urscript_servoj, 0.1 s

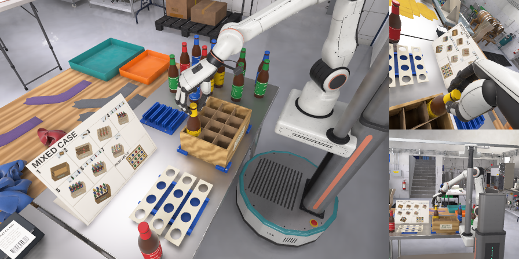R joints -40 5 113 1 28 -19, 486 402 243, 0 1 -100, 71 71 1, 20, tips 21 48 176, 33 90 177, 9 88 178, -15 61 79, -31 59 72. Torso joints 521. Base. Camera 137 1034 859, 34 -61 -71, -88 -48 0
servoj([-0.6951, 0.0813, 1.9788, 0.0201, 0.4950, -0.3233])
rq_move(218)
set_thumb([0.021, 0.048, 0.176])
set_index([0.033, 0.090, 0.177])
set_middle([0.009, 0.088, 0.178])
set_ring([-0.015, 0.061, 0.079])
set_little([-0.031, 0.059, 0.072])
set_torso([0.521])
set_base([0.000, 0.000, 0.0000])

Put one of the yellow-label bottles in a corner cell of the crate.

servoj([-0.6945, 0.1009, 2.0064, 0.0546, 0.4339, -0.3275])
rq_move(245)
set_thumb([0.023, 0.078, 0.165])
set_index([0.032, 0.076, 0.172])
set_middle([0.008, 0.070, 0.170])
set_little([-0.030, 0.059, 0.072])
set_base([0.000, 0.000, 0.0001])
